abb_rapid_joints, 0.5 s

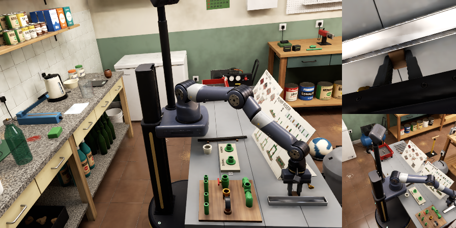R joints 42 87 29 -4 62 -131, 546 -452 16, -1 -8 -100, -100 -1 1, 26. Torso joints 586. Base. Camera 191 -1397 914, -15 88 -44, 99 12 -10
MoveAbsJ [41.7,86.5,29.1,-3.9,61.6,-130.5], vmax, fine, tool0;
g_MoveTo 25.6;
Set_torso [585.5];
Set_base [0.0,0.0,0.0];

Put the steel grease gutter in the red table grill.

MoveAbsJ [41.2,76.2,39.1,-4.0,62.5,-130.4], vmax, fine, tool0;
g_MoveTo 0.4;
Set_base [0.1,-0.1,0.0];
